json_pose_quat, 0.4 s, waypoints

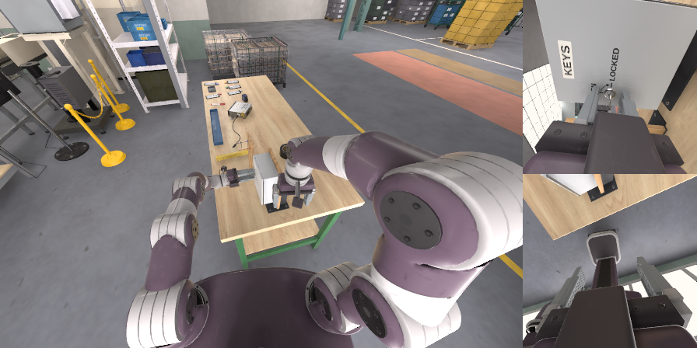R 327 -126 333, 0 0 -100, 0 -100 0, 94. L 610 1 161, 21 -98 0, 7 2 -100, 38. Camera 21 -6 828, 66 -5 -75, -7 -100 0
{"right": {"position": [0.327, -0.126, 0.333], "rotation": [0.000, 1.000, 0.000, -0.001], "gripper": 0.094}, "left": {"position": [0.610, 0.001, 0.161], "rotation": [0.100, -0.048, 0.706, -0.700], "gripper": 0.038}}

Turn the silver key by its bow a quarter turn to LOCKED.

{"right": {"rotation": [0.000, 1.000, 0.000, 0.000]}, "left": {"position": [0.607, 0.020, 0.161], "rotation": [0.101, -0.048, 0.705, -0.701], "gripper": 0.063}}
